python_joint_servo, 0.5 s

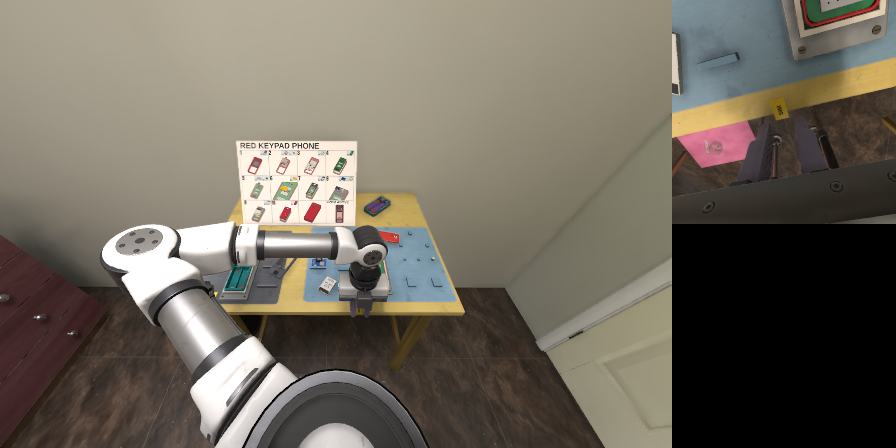R joints -57 97 97 139 83 81 -79, 522 -62 24, -13 1 -99, -2 -100 0, 24. Torso joints 588. Base. Head 0 43. Camera 253 0 584, 73 0 -68, 0 -100 0
arm.servo_j([-0.997, 1.701, 1.696, 2.425, 1.447, 1.419, -1.377])
arm.gripper.move(0.024)
torso.move(0.588)
base.move(0.000, 0.000, 0.000)
head.move(0.000, 0.751)

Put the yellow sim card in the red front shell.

arm.servo_j([-0.996, 1.698, 1.710, 2.431, 1.470, 1.409, -1.393])
